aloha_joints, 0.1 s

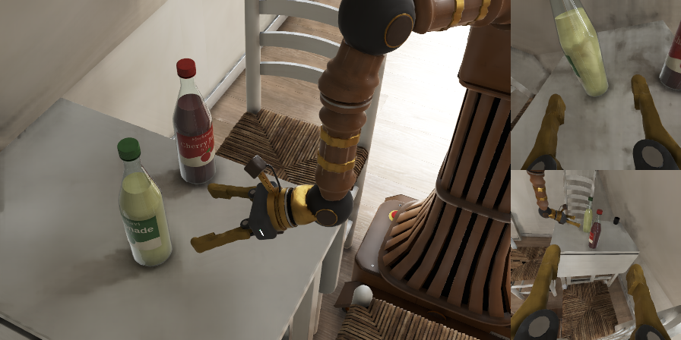R joints 129 37 51 125 90 -8 21, 417 29 1144, 22 92 -33, 96 -26 -7, 100. L joints 118 52 -28 99 136 -68 10, 412 631 885, 89 27 -36, 29 -96 0, 100. Torso joints 424. Camera 49 1150 1684, 32 -60 -74, -89 -46 -1
[2.056, 0.916, -0.494, 1.734, 2.377, -1.184, 0.172, 1.00, 2.243, 0.637, 0.886, 2.180, 1.565, -0.148, 0.375, 1.00, 0.424]

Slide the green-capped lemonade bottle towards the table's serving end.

[1.974, 0.955, -0.401, 1.671, 2.411, -1.200, 0.150, 1.00, 2.241, 0.636, 0.885, 2.178, 1.562, -0.150, 0.378, 1.00, 0.424]
